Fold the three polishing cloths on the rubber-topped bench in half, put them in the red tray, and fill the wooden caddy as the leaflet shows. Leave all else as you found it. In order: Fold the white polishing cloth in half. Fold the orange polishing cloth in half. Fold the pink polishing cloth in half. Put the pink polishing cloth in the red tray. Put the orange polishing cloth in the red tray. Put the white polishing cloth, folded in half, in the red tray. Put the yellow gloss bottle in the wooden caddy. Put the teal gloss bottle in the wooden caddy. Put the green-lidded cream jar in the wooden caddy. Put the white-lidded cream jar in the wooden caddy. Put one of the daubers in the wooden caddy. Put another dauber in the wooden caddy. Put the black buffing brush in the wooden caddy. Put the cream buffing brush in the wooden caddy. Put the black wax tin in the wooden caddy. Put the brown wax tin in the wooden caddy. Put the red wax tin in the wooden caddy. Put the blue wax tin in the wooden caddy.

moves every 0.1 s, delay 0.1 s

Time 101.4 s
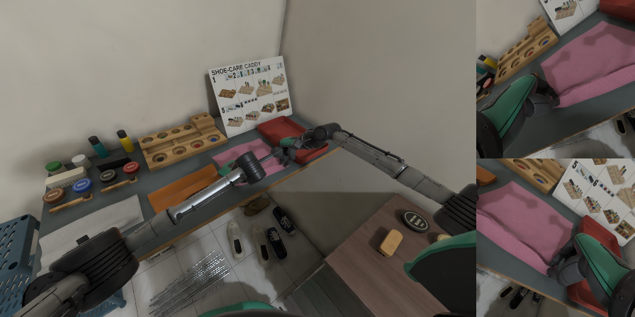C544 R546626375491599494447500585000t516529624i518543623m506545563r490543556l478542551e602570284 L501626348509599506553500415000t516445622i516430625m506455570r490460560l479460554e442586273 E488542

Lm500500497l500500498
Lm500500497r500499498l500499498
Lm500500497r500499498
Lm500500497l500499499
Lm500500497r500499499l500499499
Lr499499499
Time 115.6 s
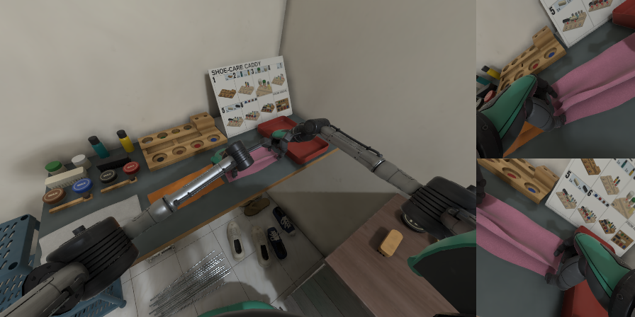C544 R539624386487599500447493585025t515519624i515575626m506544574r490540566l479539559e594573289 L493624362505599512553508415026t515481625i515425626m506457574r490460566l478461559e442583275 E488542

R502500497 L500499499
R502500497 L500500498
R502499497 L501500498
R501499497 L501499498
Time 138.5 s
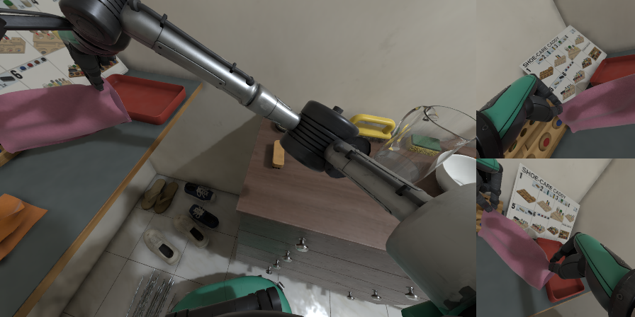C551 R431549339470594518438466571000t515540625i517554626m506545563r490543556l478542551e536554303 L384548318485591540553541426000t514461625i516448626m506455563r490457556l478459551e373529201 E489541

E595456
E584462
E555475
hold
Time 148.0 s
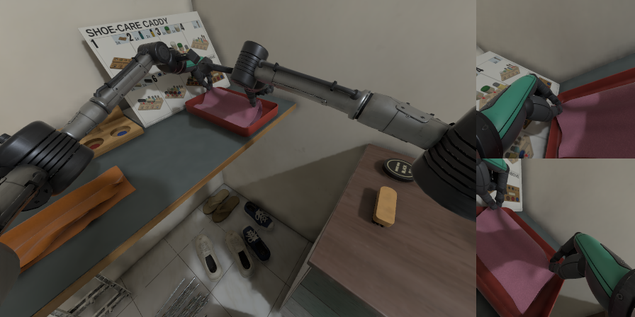C544 R510563380502594535533466588000t514540625i517554626m506545563r490543556l478542551e561536280 L471562414526592531462539416000t514461625i516448626m506455563r490457556l478459551e420547303 E514530

R509511510 L509512510502499499500
R510512510502501499500e499502500 L509513510503499499500
R509512510 L509513510
R509512510 L509514510502500499500
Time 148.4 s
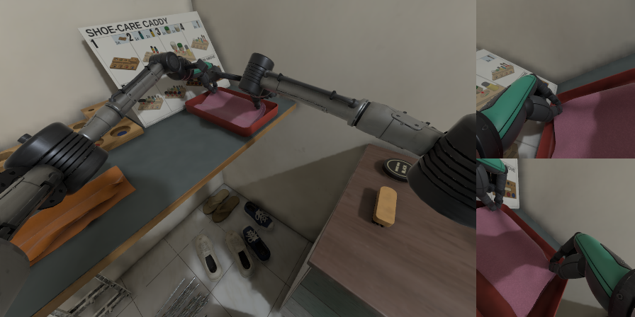C544 R514569385503593537533464587000t514540625i517554626m506545563r490543556l478542551e561538280 L475568419526590534464542417000t514461625i517448626m506455563r490457556l478459551e426549304 E514530

R509513510501501500500 L509513510503499499500
R508511509 L507511508
R506507506 L505508506
R504505503501500500500 L503504503501500500500
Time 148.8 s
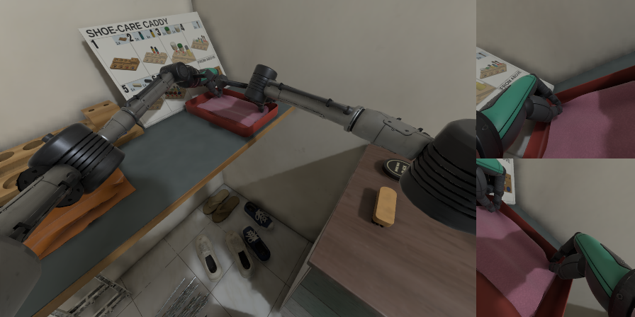C543 R517573389504592538534463586000t514540625i517554626m506545563r490543556l478542551e559540280 L479573423527589537465545418000t514461625i517448626m506455563r490457556l478459551e432549306 E514530

hold
hold
hold
R500504501t502517494i502482493m500500501 L500503501t503483494i503516494m500500501r500500501
R500503500t502505497i500494497m500499505r500499502l500499501 L500502500t502495497i501504498m500501505r500502503l500501501
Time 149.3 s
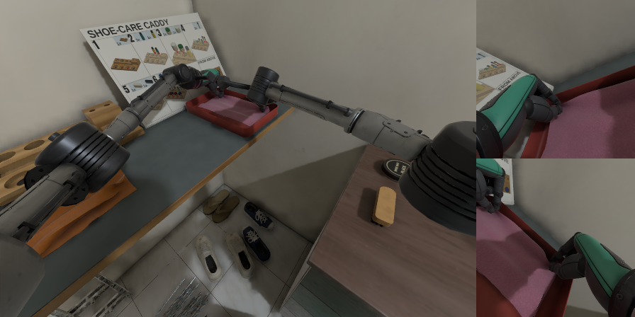C543 R518573389503592539534462586000t514540625i517554626m506545563r490543556l478542551e560541281 L479573423527589538465546418000t514461625i517448626m506455563r490457556l478459551e433550306 E514530

R500502500t501491499i498508499m500499509r500498507l500499504 L500500500t501508499i498487500m500501509r500502505l501502506
R499500499t501486499i498514499m500501508r500498506l501498505 L499499499t500512500i496482501m500499508r500502508l501502505
R499498498t501484500i498514499m500501504 L498497498t501514500i497481499m500500506
R498496497t500485501i499509500m500500502r500500502 L498496497t500511501i499492499r500500504l500500502
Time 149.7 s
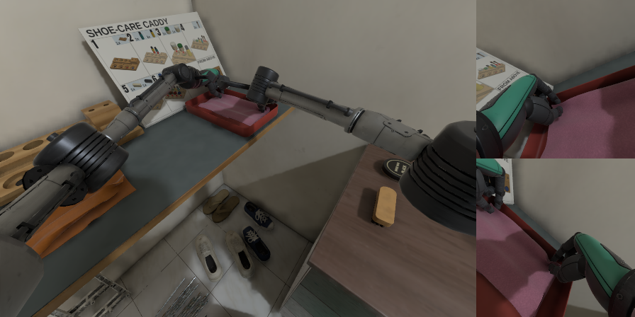C544 R518573389504592539534462586005t515534623i516563625m507545571r490541562l478540555e560540280 L479573423527589537465545418006t515467624i516438626m506456571r490460563l479461556e431550305 E514530

R498497497t500488501i500503500r500500502l500500502 L499496497t500509500i499495499r500500502l500500502
R499497498t500491501r500500502 L500497498m500500501
R499498498i500499500m500500501r500500502l500500502 L500498498t500504500l500500502
Rr500500502l500500502 L499498498t500499500i500501500
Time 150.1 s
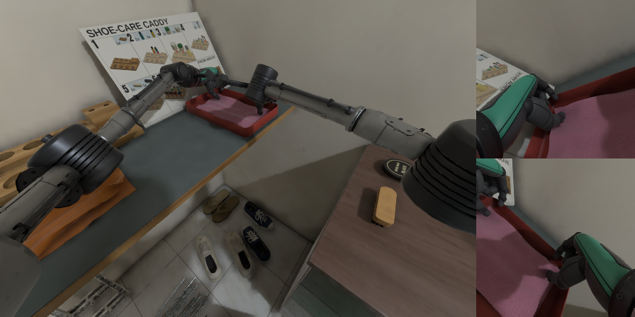C543 R517571388504592539534462586019t516522624i515568625m507544573r490541564l478540557e561540280 L478571422527589537464545418018t515477624i515432625m507456574r490460566l478461558e430550305 E514530

R499499499t499499500m500499501 Lt500497501
R500499499
Rt499501500l501499501
Rt500502501
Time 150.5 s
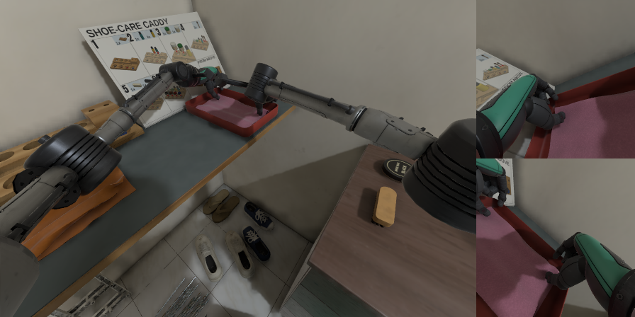C543 R517571387504592539534462586019t515521624i515567625m507543574r490541566l478540559e561540280 L478571421527589537465545418016t515475625i515432625m507456574r490460566l478461559e429550305 E514530

Rt500504500
Rt500504500 L500499500
hold
Rt500502500
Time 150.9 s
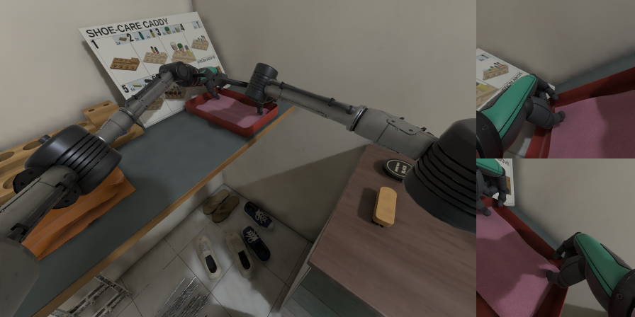C543 R517571387504592539534462586015t515525624i515567625m507543574r490540566l479539560e561540280 L478571421527589537465545418015t515474625i515432625m507456574r490460566l478461559e429550305 E514530

R500498500 L500498499
R500494500 L500494499
R499489498 L499489498
R498484496 L498484497
R497481495 L497482495
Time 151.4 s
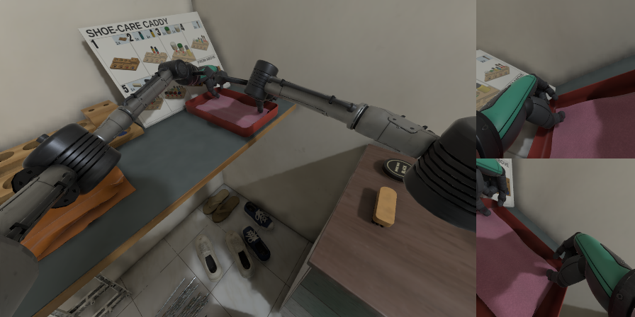C544 R517569387504592539534462586014t515526624i515567625m507543574r490540566l479539560e561539280 L478568421527589537465545418015t515474625i515432625m507456574r490460566l478461559e428549305 E514530

R496481494 L496482493e487493498
R494483492499499500500 L495483491499499500500
R494483490497498500500 L494484489497498501500
R492483488495497501500e503488499 L492483485494497501500
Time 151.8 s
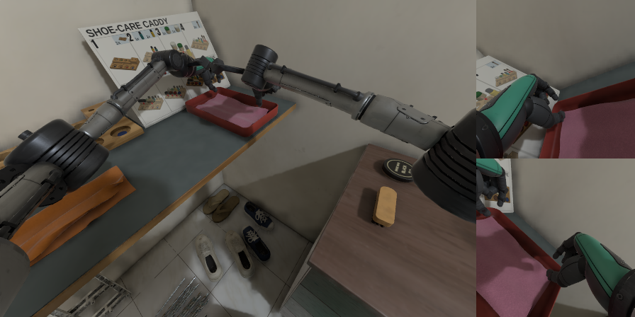C544 R515561384503592538533463587014t515526624i515567625m507543574r490540566l479539560e562536280 L476561418527589537465545418015t515474625i515432625m507456574r490460566l478461559e423546304 E514530

R492484484494496502500 L489484480492495502500
R488484479493496502500 L486484474491494503500
R487485475493496502500 L482485468491494503500
R484486472493495502500 L478485463491495503500
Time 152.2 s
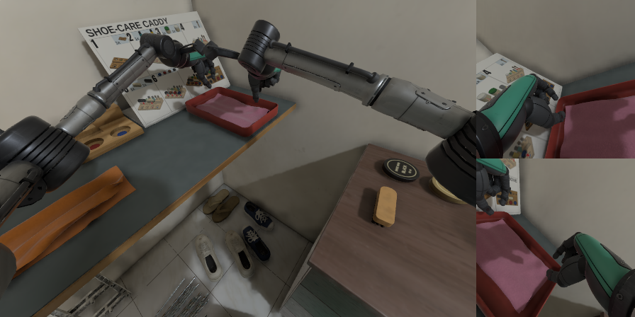C544 R511555377499595530530471591014t515526624i515567625m507543574r490540566l479539560e564532279 L471555409521593530470535411015t515474625i515432625m507456574r490460566l478461559e414543301 E514530

R483487468493495502500 L476486458491495503500
R483488469493496502500 L477488460491495503500
R487490474494497502500e503493499 L481491466493496502500
R491494484496498501500 L487494477495497501500
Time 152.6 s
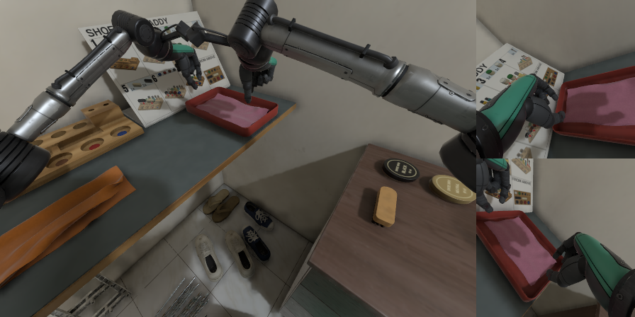C544 R504550365495597522524480595014t515526624i515567625m507543574r490540566l479539560e566530279 L462550394516597521476524406015t515474625i515432625m507456574r490460566l478461559e403542295 E514530

R496497493 L494497489497499501500
R498500498499499500500
R500500500
hold
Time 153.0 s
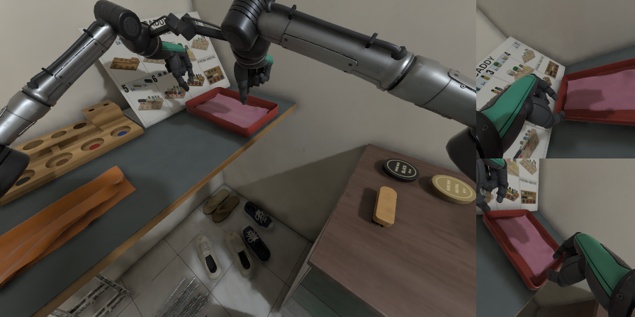C544 R502549362494598519523483596014t515526624i515567625m507543574r490540566l479539560e566529279 L459549389515597518478521405015t515474625i515432625m507456574r490460566l478461559e401541294 E514530

hold
hold
hold
R500499500 L501499500
hold
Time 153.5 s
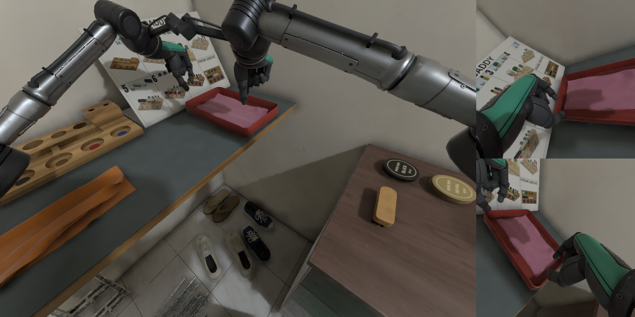C544 R502549362494598519523483596014t515526624i515567625m507543574r490540566l479539560e566529279 L459549389515597518477521405015t515474625i515432625m507456574r490460566l478461559e401541294 E514530

hold
hold
R506500496499499500500t500498500i500502500 L504500491499499500500t500501500i500498501
R512500493499497500500 L509500481498497500500
R521501489498495500500 L516501469498495500500i500499500e490496493
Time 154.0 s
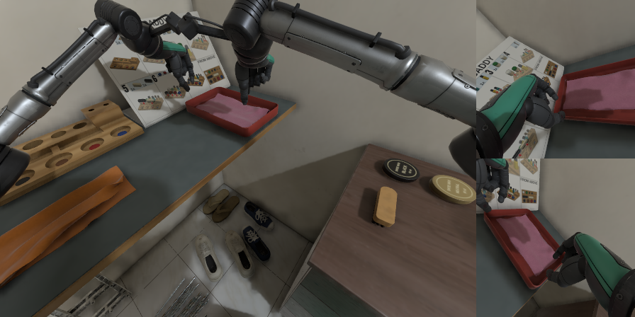C544 R504549361494598518521483596016t515525624i515569625m507543574r490540566l479539560e569530278 L461549386515598517479520404017t515475625i515430626m507456574r490460566l478461559e401541293 E514530

R526501486497494501500 L520501461497494500500e491497493
R530502484497493501500 L522501457496493501500e494498495
R530501484497493500500 L523501456495493501500
R530503484496493500500 L523502456495493501500
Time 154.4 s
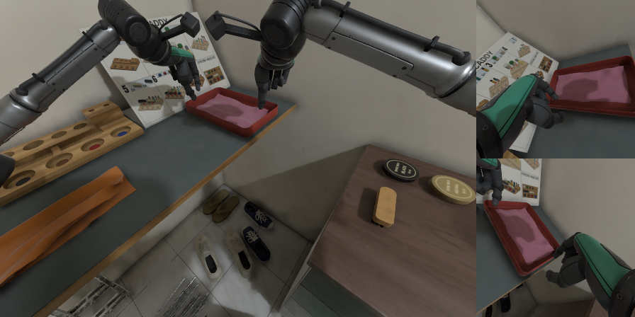C543 R515550355492599515512486598017t515524624i515569625m507543574r490540566l479539560e582533274 L469550370513598514488516402017t515475625i515431625m507456574r490460566l478461559e398541291 E514530

R529503484496493500500 L522502456496493500500
R529502484497493500500 L522501457496493500500
R529502484497493500500 L523501456495493500500
R529501485497493501500e526503482 L523501456495493501500
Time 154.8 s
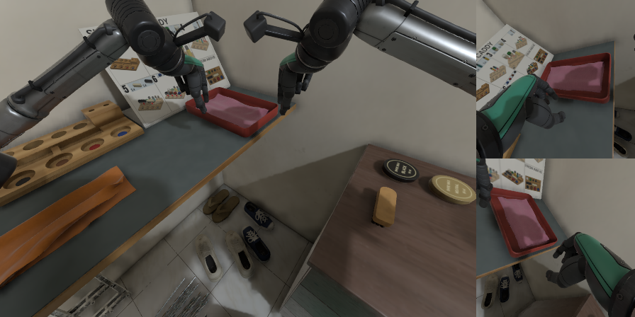C543 R527551348490599510503490600017t515524624i515569625m507543574r490540566l479539560e593536268 L478551352512599510498511401017t515475625i515431625m507456574r490460566l478461559e399541292 E514530

R528501485496493501500 L522501458495493501500
R524501488497494500500 L518501465496494501500e513495510
R517501491498495500500 L514500474497496501500
R508500495 L507500486
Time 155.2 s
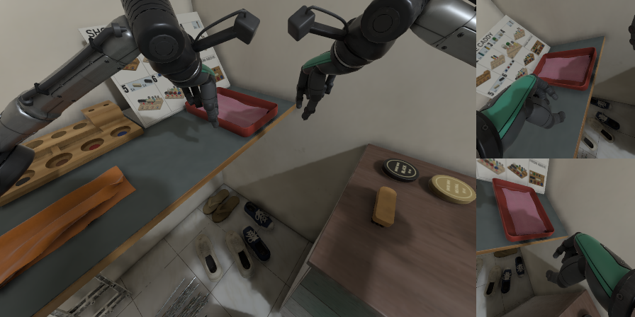C543 R536552343489599505494494600017t515524624i515569625m507543574r490540566l479539560e601537261 L485551338510599507506506400017t515475625i515431625m507456574r490460566l478461559e404539296 E514530

R503499498
hold
R500500500
hold
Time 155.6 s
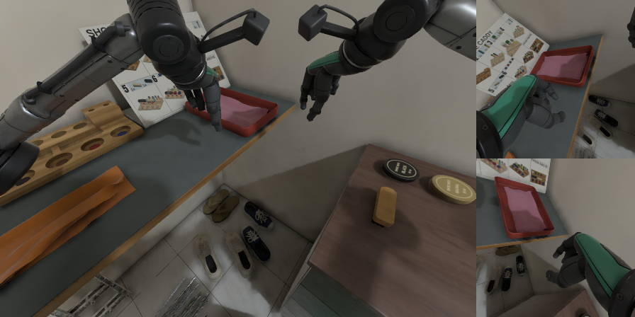C544 R537552342489599505493494600017t515524624i515569625m507543574r490540566l479539560e602537260 L486552337510599506506505400017t515475625i515431625m507456574r490460566l478461559e405539296 E514530

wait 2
B500500506
B499501516
B498502529
B497504540
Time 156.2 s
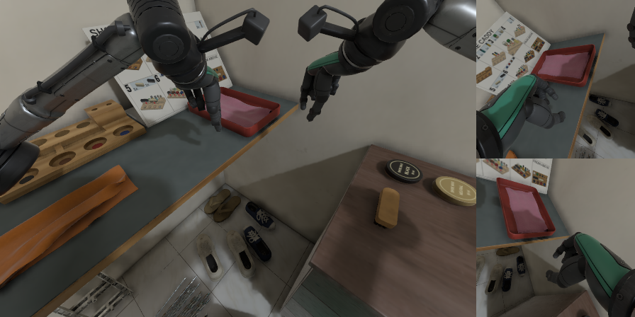C544 R537552342489599505493494600017t515524624i515569625m507543574r490540566l479539560e600537261 L486551337509599506506505400017t515475625i515431625m507456574r490460566l478461559e403539295 E514530

B497504551
B496505561
B496505570
B495506576
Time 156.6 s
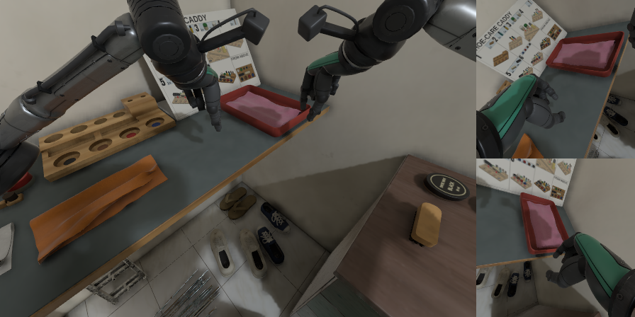C544 R537552342489599505493494600017t515524624i515569625m507543574r490540566l479539560e600537263 L486551337509599506506505400017t515475625i515431625m507456574r490460566l478461559e402539294 E514530

B495506581
B494506584
B495506586
B495506585
